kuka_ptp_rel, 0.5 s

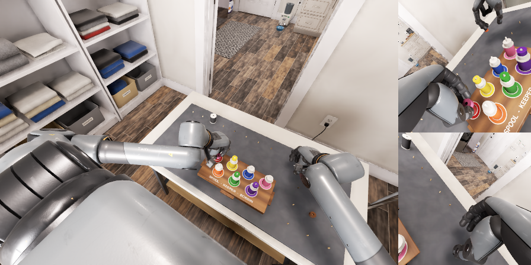R joints 20 35 -42 104 22 -61 31, 569 -105 121, -1 0 -100, 93 37 -1, 37, tips 16 20 124, 26 73 125, 6 74 125, -13 41 67. L joints 2 62 -44 133 15 -56 47, 432 164 143, 0 0 -100, -93 36 0, 13, tips 17 -31 123, 25 -62 124, 6 -60 124, -13 -42 57. Torso joints 777. Camera 112 42 724, 51 34 -80, 55 -83 0

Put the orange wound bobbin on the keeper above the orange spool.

R: PTP_REL {A1 10.35, A2 -3.50, A3 1.79, A4 -24.91, A5 8.59, A6 10.24, A7 -7.69}
R: GRIP(37.2)
L: PTP_REL {A1 16.59, A2 -16.95, A3 -10.96, A4 -6.73, A5 -1.10, A6 -12.35, A7 -0.32}
L: GRIP(0.5)
